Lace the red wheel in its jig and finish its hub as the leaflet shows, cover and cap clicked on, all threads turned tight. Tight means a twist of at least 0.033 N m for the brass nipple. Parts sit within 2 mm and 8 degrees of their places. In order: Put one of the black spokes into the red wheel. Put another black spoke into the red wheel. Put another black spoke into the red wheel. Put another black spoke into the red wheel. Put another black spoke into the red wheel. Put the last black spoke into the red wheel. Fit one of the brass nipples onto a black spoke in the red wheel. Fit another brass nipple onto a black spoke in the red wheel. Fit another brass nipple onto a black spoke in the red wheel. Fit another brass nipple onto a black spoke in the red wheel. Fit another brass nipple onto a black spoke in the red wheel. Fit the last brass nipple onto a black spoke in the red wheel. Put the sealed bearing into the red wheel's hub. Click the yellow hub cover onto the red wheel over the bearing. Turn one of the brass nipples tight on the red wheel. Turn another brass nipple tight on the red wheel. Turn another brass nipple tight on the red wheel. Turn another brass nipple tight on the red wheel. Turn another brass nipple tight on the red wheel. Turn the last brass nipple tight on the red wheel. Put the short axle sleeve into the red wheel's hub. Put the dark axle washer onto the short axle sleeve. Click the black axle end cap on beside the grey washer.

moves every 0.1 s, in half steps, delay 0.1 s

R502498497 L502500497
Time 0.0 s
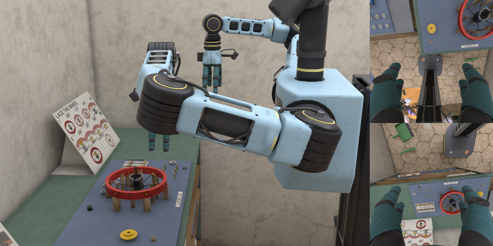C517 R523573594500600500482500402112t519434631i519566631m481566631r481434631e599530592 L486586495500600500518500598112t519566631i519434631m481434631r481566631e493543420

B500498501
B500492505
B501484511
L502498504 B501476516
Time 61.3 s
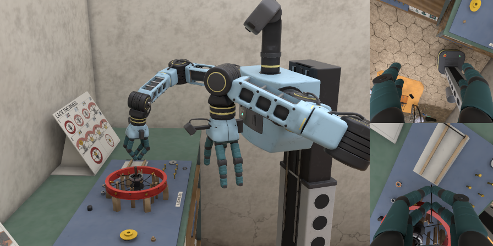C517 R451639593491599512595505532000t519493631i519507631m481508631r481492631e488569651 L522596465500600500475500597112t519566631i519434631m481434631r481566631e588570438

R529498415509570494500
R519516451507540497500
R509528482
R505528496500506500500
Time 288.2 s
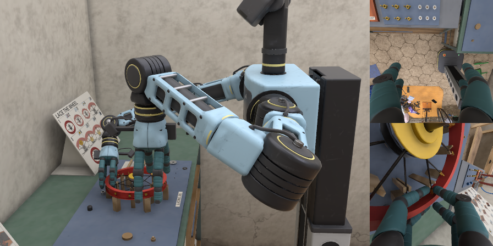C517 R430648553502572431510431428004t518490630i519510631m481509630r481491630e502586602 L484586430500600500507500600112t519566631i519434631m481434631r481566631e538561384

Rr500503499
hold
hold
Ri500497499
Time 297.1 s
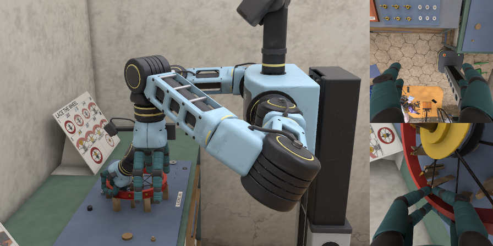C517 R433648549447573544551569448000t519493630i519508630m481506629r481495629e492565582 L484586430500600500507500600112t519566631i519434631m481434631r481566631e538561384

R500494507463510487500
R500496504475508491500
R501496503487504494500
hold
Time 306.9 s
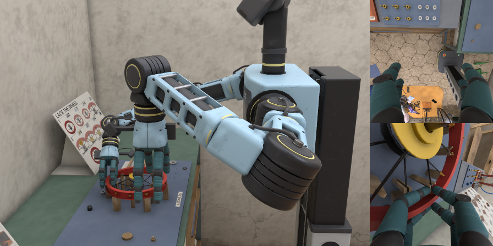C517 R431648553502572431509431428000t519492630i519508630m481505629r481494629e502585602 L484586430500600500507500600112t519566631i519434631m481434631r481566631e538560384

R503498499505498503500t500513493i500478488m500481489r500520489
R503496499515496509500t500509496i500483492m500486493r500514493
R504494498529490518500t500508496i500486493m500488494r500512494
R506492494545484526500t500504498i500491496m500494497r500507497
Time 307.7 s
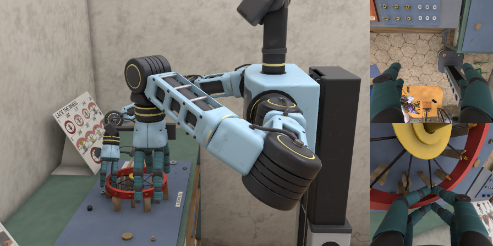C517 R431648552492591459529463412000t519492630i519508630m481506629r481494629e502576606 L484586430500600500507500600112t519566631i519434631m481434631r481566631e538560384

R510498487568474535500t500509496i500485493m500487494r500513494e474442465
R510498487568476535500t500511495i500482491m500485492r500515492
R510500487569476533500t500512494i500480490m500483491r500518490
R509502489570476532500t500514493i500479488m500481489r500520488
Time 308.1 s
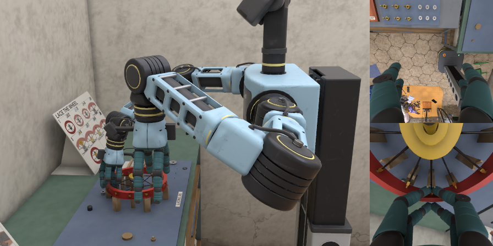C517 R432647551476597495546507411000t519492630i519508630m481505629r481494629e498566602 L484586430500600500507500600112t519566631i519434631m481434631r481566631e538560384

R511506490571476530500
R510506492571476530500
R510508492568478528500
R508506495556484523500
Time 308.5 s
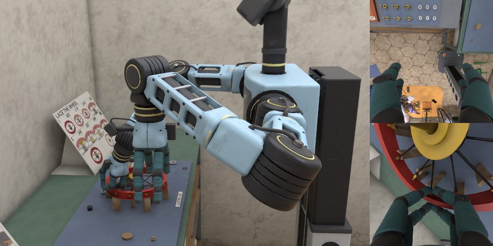C517 R433648549457586529552550431000t519493630i519507630m481505629r481495629e493563589 L484586430500600500507500600112t519566631i519434631m481434631r481566631e538560384

R507504497541488518500
R504502500524494510500
R504500500505498503500t500513494i500481490m500482490r500518490
R502498504485504493500t500508497i499488495m500489495r500511495
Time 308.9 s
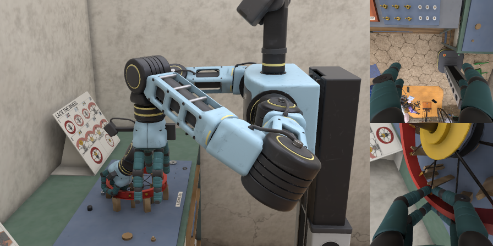C517 R433648549445570546550572452000t519493630i519507630m481505629r481495629e491564579 L484586430500600500507500600112t519566631i519434631m481434631r481566631e538560384

R501496506470510488500t500506497i499490496m500492496r500508496
R500494507463512484500t500505498i499492497m500494497r500507497
R499494506465512485500t500507496i499490495m500491495r500509495e510492544
R500494504476508490500t500509496i499487494m500488494r500512494
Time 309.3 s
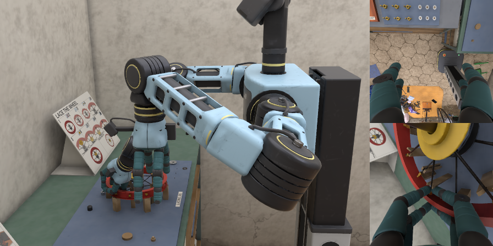C517 R433648549451578539552562441000t519492630i519508630m481506629r481494629e492563584 L484586430500600500507500600112t519566631i519434631m481434631r481566631e538560384

Rt500511495i499484492m500486493r500514493
Ri499485492
Rt500505498i499492496m500493497r500507497
hold
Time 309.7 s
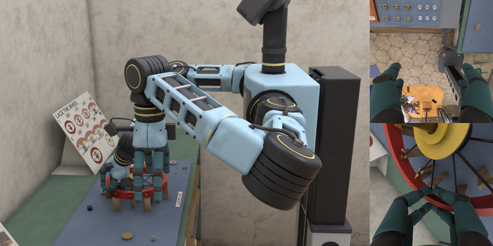C517 R433648549455584532552553433000t519492630i519508630m481505629r481494629e493563587 L484586430500600500507500600112t519566631i519434631m481434631r481566631e538560384

Ri500493496m500494497r500506497
Rt500502499i500497499m500497499r500503499
Rt500499500i500501500m500501500r500499500
Rt500498500i500502500m500502500r500498500
Ri500501500
hold
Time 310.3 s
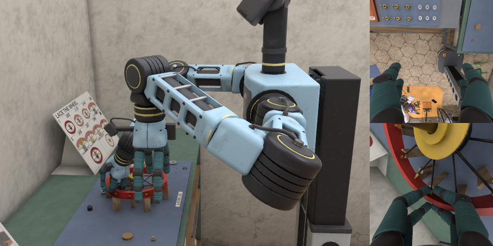C517 R433648549455584532552553433004t519490630i519510630m481507630r481492630e493563588 L484586430500600500507500600112t519566631i519434631m481434631r481566631e538560384

hold
R502496504490502496500
R504490505477506491500t500498500i500501500m500501500r500499500
R503486511453516480500
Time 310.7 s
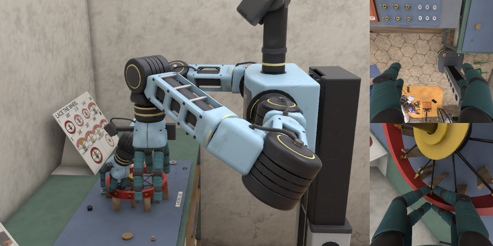C517 R433648549457585530552551432005t519490630i519510630m481508629r481492630e493562590 L484586430500600500507500600112t519566631i519434631m481434631r481566631e538560384

R499484516430524468500t500499500i500502500m500503500r500497500
R493488522409534457500t500499501i500503500m500504501r500496501
R488492528394538451500t500499501i500502500
R487500529391540449500m500503501
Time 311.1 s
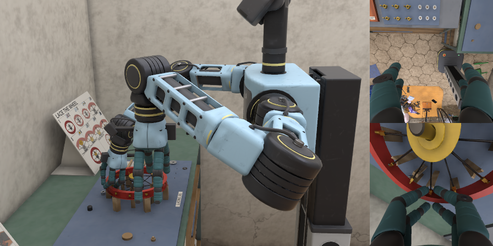C517 R433646551477597497546508411009t519488630i519513630m481511630r481489630e499567603 L484586430500600500507500600112t519566631i519434631m481434631r481566631e538560384

R488508528395538449500i500500501m500502501r500499501
R489512521410532456500m500501501
R493514512428524465500
R497512505451516477500
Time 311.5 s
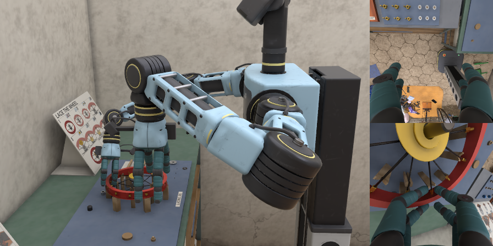C517 R431647554498584446520447417010t519487631i519513631m481513631r481487631e503580605 L484586430500600500507500600112t519566631i519434631m481434631r481566631e538560384

R500510500470510484500t500502500i500497500m500497500r500502500
Rt500502499i500495498m500496498r500505498
R504502500493502496500t500502499i500494498m500495498r500506498
R504502500t500502499i500495498m500496498r500505498
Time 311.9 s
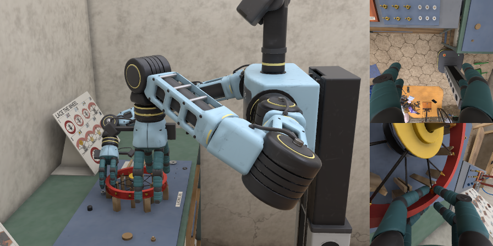C517 R431648554502573432510432427005t519490630i519510631m481510630r481490630e502584602 L484586430500600500507500600112t519566631i519434631m481434631r481566631e538560384

Rt500501500
Rm500498500
hold
hold
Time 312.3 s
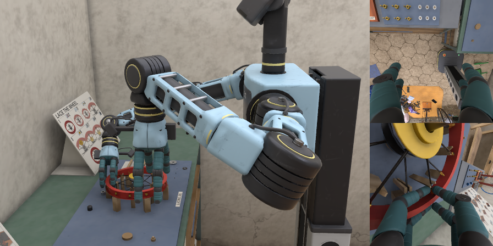C517 R431648554502573431509431428003t519491630i519509630m481508630r481493629e502584602 L484586430500600500507500600112t519566631i519434631m481434631r481566631e538560384

Rt500504499i500492497m500494498r500506498
Rt500510496i500483492m500486493r500515493
Rt500515492i500475485m500477486r500523486
Ri500475485
R503498499503500502500t500515492i500474484m500478486r500522486
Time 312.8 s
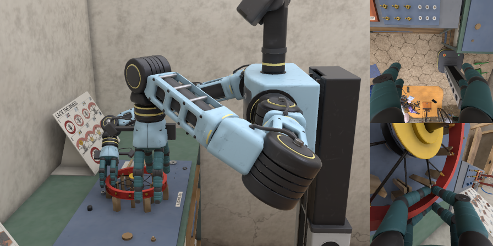C517 R431648554502573431509431428000t519493629i519508630m481506629r481495629e502584602 L484586430500600500507500600112t519566631i519434631m481434631r481566631e538560384

R503498499510498506500t500510495i500480489m500483491r500516491
R503496499520494513500t500505498i500488494m500491496r500509496
R504494498531490519500t500504499i500489495m500492497r500508497
R505494496539486524500i500488495
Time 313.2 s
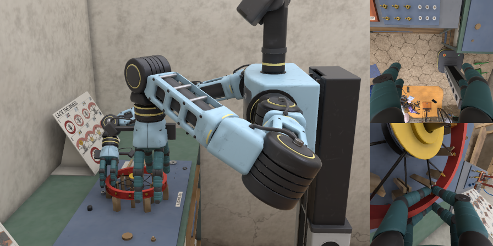C517 R431648553500578437514438423000t518493629i519508630m481506629r481495629e502582604 L484586430500600500507500600112t519566631i519434631m481434631r481566631e538560384

R506494494542484526500t500506498i500487494m500490495r500509495
R507494493545484526500t500508496i500484492m500487493r500512493
R505494492545484526500t500510495i500481490m500484491r500515491
R505496492546484524500t500509496m500485492r500515492
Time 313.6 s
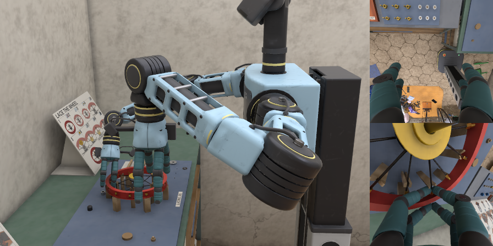C517 R431648553493589455527459413000t518493630i519508630m481506629r481495629e502576606 L484586430500600500507500600112t519566631i519434631m481434631r481566631e538560384

R507496493546482524500t500504498i500488495m500492496r500508496
R507496493546482524500t500505498i500487494m500491495r500509496
R507498493546482524500
R507500493548484525500e479462466
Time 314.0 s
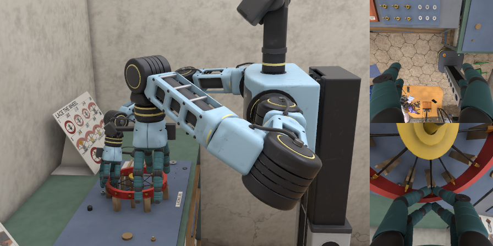C517 R431647552483597480540488409000t518492629i519508630m481506629r481495629e500569605 L484586430500600500507500600112t519566631i519434631m481434631r481566631e538560384

R507500493549484523500i500488495m500491496r500508496
R507500493547484522500m500490496r500509496
R507502493548484521500
R507502493548484521500t500508497i499486494m500489495r500511495
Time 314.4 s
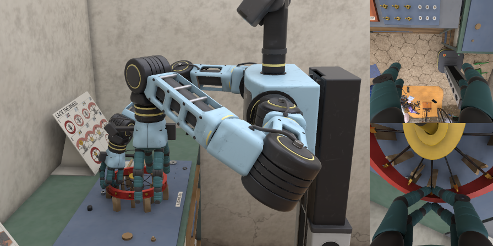C517 R432647551470595506548520415000t518492630i519508630m481506629r481495629e497563598 L484586430500600500507500600112t519566631i519434631m481434631r481566631e538561384

R507504493548482521500t500510496i499484492m500486493r500514493
R508504495546484521500t500512494i499481490m500483491r500517491
R507504497539488517500t500510496i499484492m500486493r500514493
R506504499528492512500t500512494i499481490m500483491r500516491
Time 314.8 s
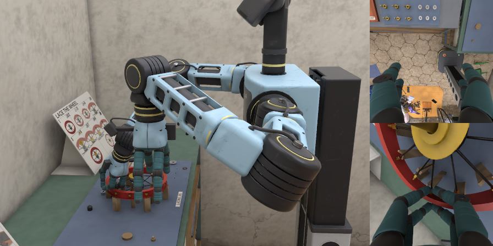C517 R433648550458586528552549430000t519492630i519507630m481506629r481495629e493562589 L484586430500600500507500600112t519566631i519434631m481434631r481566631e538561384

Rt500514493i499479488m500481489r500518489
Rt500515492i499477486m500479487r500521487
R502500504502498501500t500516491i499476485m500477486r500522486
Ri499476486
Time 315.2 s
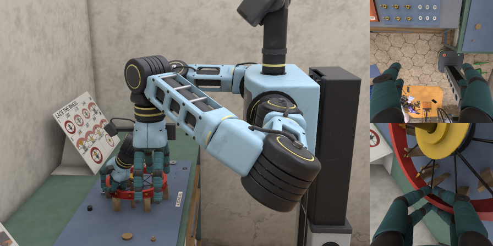C517 R433648549452580537551560438000t519492630i519507630m481506629r481495629e492562584 L484586430500600500507500600112t519566631i519434631m481434631r481566631e538561384

Ri499476486m500478486
Rt500513493i499479488m500481488r500519488
Rt500506498i500491496m500492496r500508496
R502502504t500499500i500501500m500501500r500499500
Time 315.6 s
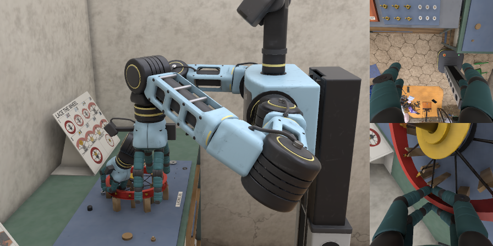C517 R433648549452579537552560439000t519492629i519507630m481505629r481495629e492562584 L484586430500600500507500600112t519566631i519434631m481434631r481566631e538561384

Ri500500499
Ri500499500m500499500r500501500
hold
Rt500502500
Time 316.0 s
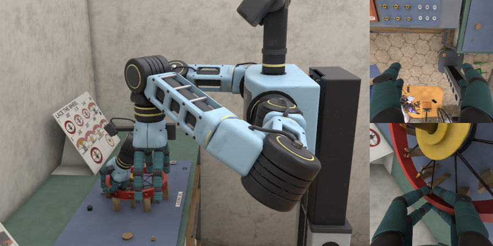C517 R433648549452579537552560439003t519490630i519509630m481508630r481493630e492562584 L484586430500600500507500600112t519566631i519434631m481434631r481566631e538561384

Ri500497499
hold
Rt500503499
Ri500496499
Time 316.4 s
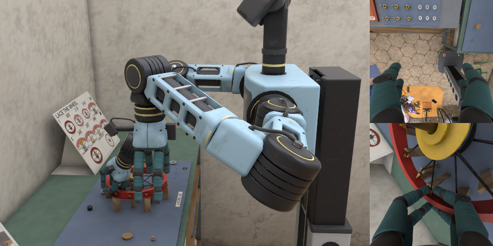C517 R433648549452579537552560439003t519490630i519509630m481507630r481494630e492562584 L484586430500600500507500600112t519566631i519434631m481434631r481566631e538561384

Ri500496498
Rt500504498
Ri500495498
R501498503495502497500
R500496504479508492500
R499494506465512485500t500504498
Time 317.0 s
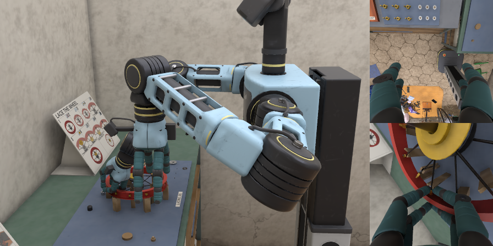C517 R433648549454582535552557436002t519491630i519509630m481507630r481494630e492562586 L484586430500600500507500600112t519566631i519434631m481434631r481566631e538561384

R497494508453516480500i500494498
R496494510455516481500t500499501i500501500m500497501r500502501
R497496508468510487500t500497501i500502501e510504532
Rt500498501i500500501m500499500r500499500e507496516
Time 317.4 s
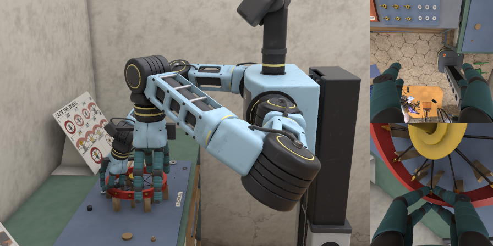C517 R432648550464592518550535421003t519490630i519509630m481507631r481493631e494562593 L484586430500600500507500600112t519566631i519434631m481434631r481566631e538561384

Rt500506497i500489495m500489494r500510494
Rt500515493i500477488m500479487r500521487
R502498501t500518491i500473484m500474483r500526484
R502498501502500501500t500516492i500475485
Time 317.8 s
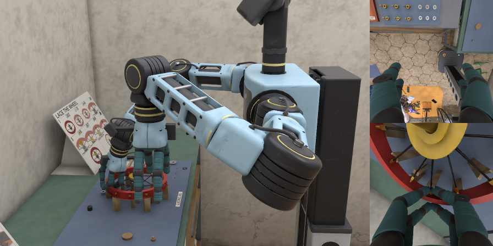C517 R432648550466593515550531419000t519492629i519507630m481505630r481495630e495562595 L484586430500600500507500600112t519566631i519434631m481434631r481566631e538560384

R503498499508498503500
R506500499516494508500
R507502497526492511500
R506502494534488514500
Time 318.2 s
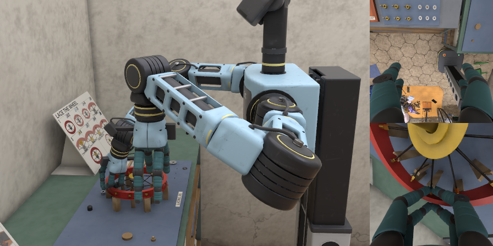C517 R432648550462590521551539423000t519492629i519507630m481505630r481495630e494561592 L484586430500600500507500600112t519566631i519434631m481434631r481566631e538560384

R506502494537488516500
R507502497537488516500
R507502497532490513500
R506502499524492510500
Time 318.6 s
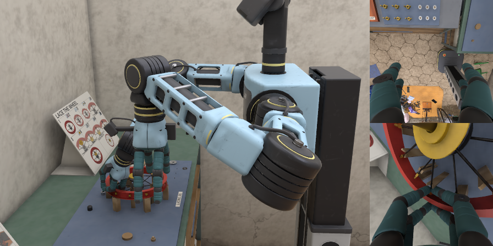C517 R433648549454582535552557436000t519492629i519507630m481505630r481495630e492561586 L484586430500600500507500600112t519566631i519434631m481434631r481566631e538560384

R503500499515496507500
hold
hold
hold
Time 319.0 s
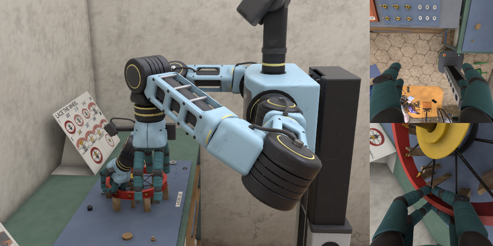C517 R433648549450577540551564442000t519492629i519507630m481505630r481495630e491562582 L484586430500600500507500600112t519566631i519434631m481434631r481566631e538560384

Rt500510495i500484491m500483490r500517491
R503498502t500502499i500496498m500496498r500504498
Rt500499500i500501500m500501500r500499500
hold
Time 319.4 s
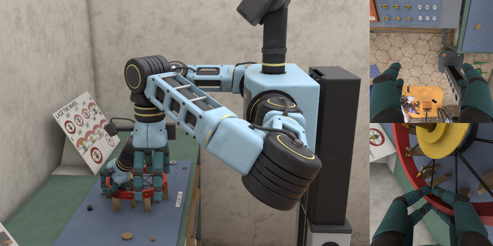C517 R433648549450577540551564442002t519491630i519508630m481506630r481494630e491562582 L484586430500600500507500600112t519566631i519434631m481434631r481566631e538560384

Rt500501500i500499500m500499500r500501500
hold
hold
Ri500498499
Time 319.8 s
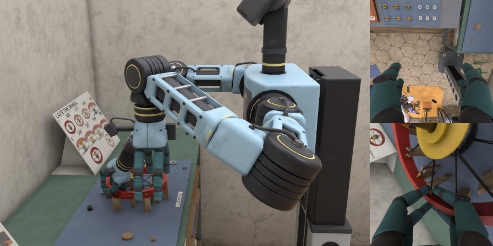C517 R433648549450577540551564442003t519490630i519509631m481507631r481493630e491562582 L484586430500600500507500600112t519566631i519434631m481434631r481566631e538560384

Rt500502499i500497499
hold
Ri500497499
Rt500502499
Ri500496498
Rt500503498
R501498503495502497500
R500496504483504494500i500496498
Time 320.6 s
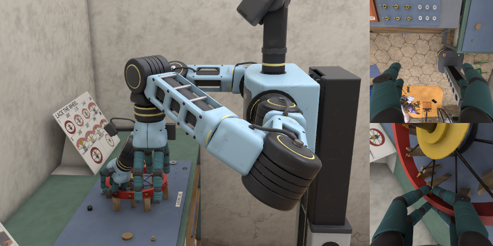C517 R433648549450577540551564442002t519490630i519508630m481507631r481493631e491562582 L484586430500600500507500600112t519566631i519434631m481434631r481566631e538560384

R500494504471508489500
R500494507465510485500t499503499i500495498
R499494506470508488500
R500496504481506493500
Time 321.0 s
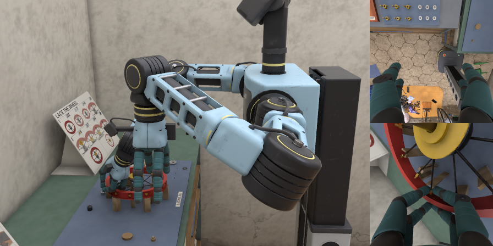C517 R433648549456584531552552432002t519491629i519508630m481507631r481493631e493562587 L484586430500600500507500600112t519566631i519434631m481434631r481566631e538560384

Rt500503499
hold
Rt500500501i500497499m500495498r500504498
Rt500506497i500487494m500485492r500514493
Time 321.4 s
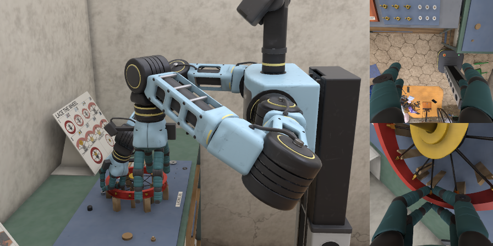C517 R432648549460588525552545427001t519491629i519508630m481507631r481493631e494562590 L484586430500600500507500600112t519566631i519434631m481434631r481566631e538560384

Rt500513494i500478488m500476486r500523487
Rt500515492i500476486m500474483r500526484
R503498502503498502500
R504498500510496504500
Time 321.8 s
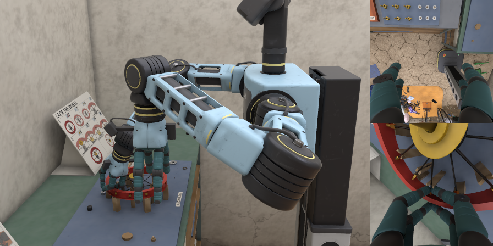C517 R432648549460588525552545427000t519492629i519507629m481505630r481495630e494562590 L484586430500600500507500600112t519566631i519434631m481434631r481566631e538560384

R504500500519494507500
R506502499528492512500
R507502497534490514500
R507502497537488516500
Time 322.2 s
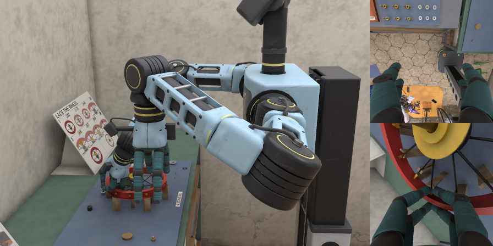C517 R433648549454582534552555435000t519492629i519507629m481505630r481495630e492562585 L484586430500600500507500600112t519566631i519434631m481434631r481566631e538560384

R505502496535488515500
R506502499530490512500e493518462
R506500499521494508500
R504500500
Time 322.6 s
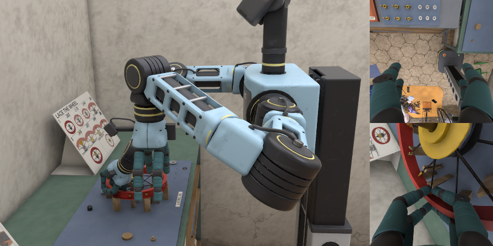C517 R433648549447572545551570449000t519492629i519507629m481505630r481495630e491563579 L484586430500600500507500600112t519566631i519434631m481434631r481566631e538560384

hold
hold
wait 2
Rt500507497i500491496m500490495r500509495
Rt500501500i500501500m500501500r500501500
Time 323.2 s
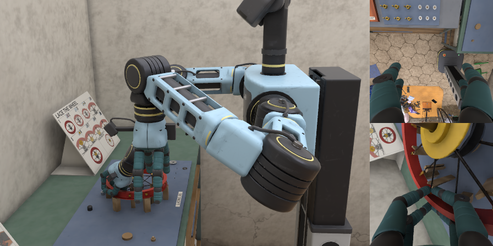C517 R433648549445569547551572453000t519491629i519507630m481505630r481495630e491564578 L484586430500600500507500600112t519566631i519434631m481434631r481566631e538561384

Rt500501500i500499500m500499500r500501500
Rt500501500i500499500m500499500r500501500
Rt500501499
hold
Rt500502499i500498499
hold
Rt500503499i500498498
hold
Ri500497498
Rt500503498
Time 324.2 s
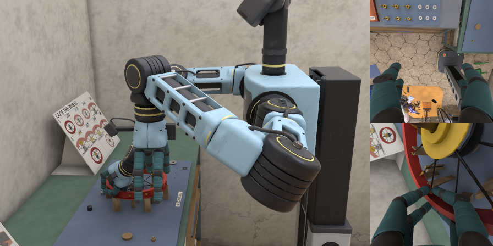C517 R433648549445569547551572453002t519490629i519508630m481507631r481493630e491564578 L484586430500600500507500600112t519566631i519434631m481434631r481566631e538561384

hold
Rt500501499i500499499m500500499r500499499
Rt500501499
hold
Rt500501499i500500499
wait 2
R509486496t500498500i500502499m500501500r500499500
R514466492
R514432492
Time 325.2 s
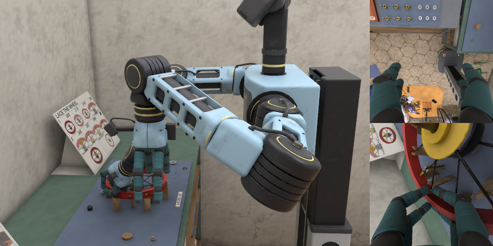C517 R433648549445569547551572453003t519490628i519509629m481508630r481492630e491564578 L484586430500600500507500600112t519566631i519434631m481434631r481566631e538561384

R512402496503498499500t500501501i500501501m500501500
R515382502507490488500t500500501i500502501m500505500r500496500
R521380511514480473500t500499502i500503502r500495501
R534412521525464452500t500497502i500503502m500505501
